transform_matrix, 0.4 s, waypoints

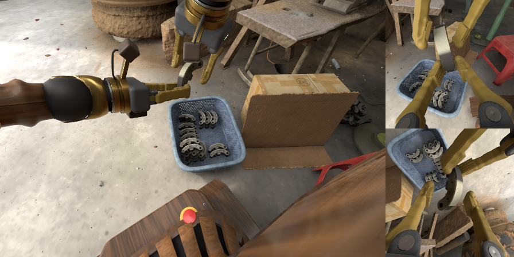R 424 -218 445, 31 2 -95, 83 49 28, 57. L 412 -179 410, -3 -95 -30, -95 -7 31, 19. Camera 145 -40 660, 50 -33 -80, -54 -84 1
right matrix: -0.468 0.829 0.308 0.424 0.874 0.486 0.018 -0.218 -0.135 0.277 -0.951 0.445; gripper: 0.057
left matrix: 0.319 -0.947 -0.032 0.412 -0.295 -0.067 -0.953 -0.179 0.901 0.313 -0.301 0.410; gripper: 0.019

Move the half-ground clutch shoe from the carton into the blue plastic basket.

right matrix: -0.210 0.917 0.338 0.418 0.978 0.203 0.056 -0.227 -0.018 0.342 -0.940 0.443; gripper: 0.054
left matrix: -0.002 -1.000 -0.010 0.418 -0.386 0.010 -0.923 -0.177 0.923 0.002 -0.386 0.408; gripper: 0.000
